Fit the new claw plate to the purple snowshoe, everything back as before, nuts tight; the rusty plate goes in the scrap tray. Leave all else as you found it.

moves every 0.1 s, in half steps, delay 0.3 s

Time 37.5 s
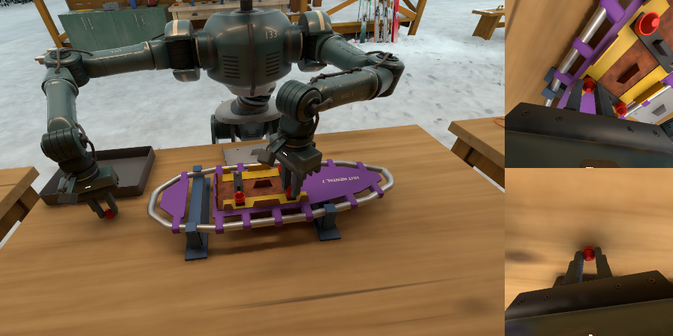C540 R398623354500600500408500462022e370550421 L517603349499600500436500577022e573556398

L499500502501392498500e496502499
L499500502501392498500
L499500502501392498500
L499500502501392498500e498498499
L499500502501392498500
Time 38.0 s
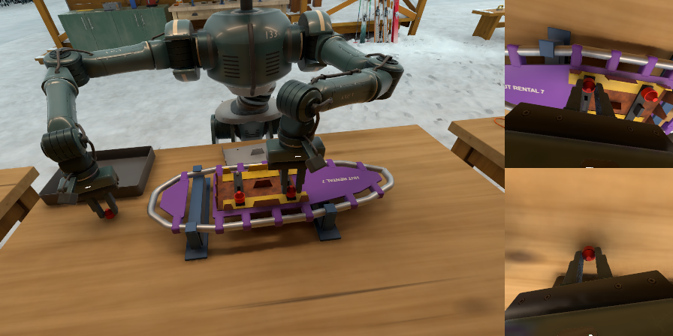C540 R398623354500600500408500462022e370550421 L517603349500600500400499494022e573557399

L499500502502392501500
L497500501502390501500
L497500501500392500500
L497500501500392500500e500500500
L497500501500400500500
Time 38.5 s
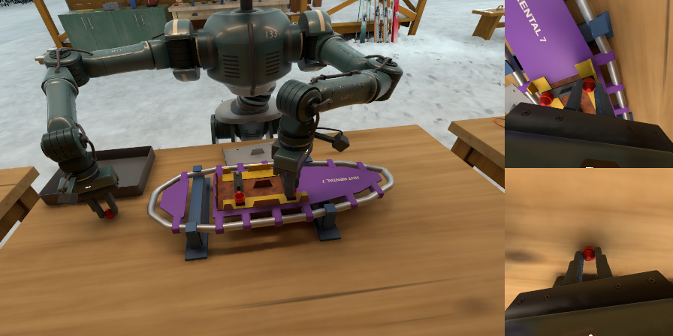C540 R398623354500600500408500462022e370550421 L517603349500600500464500407022e573558399

L498500499500438500500
L498500499500478500500
hold
hold
R500500500
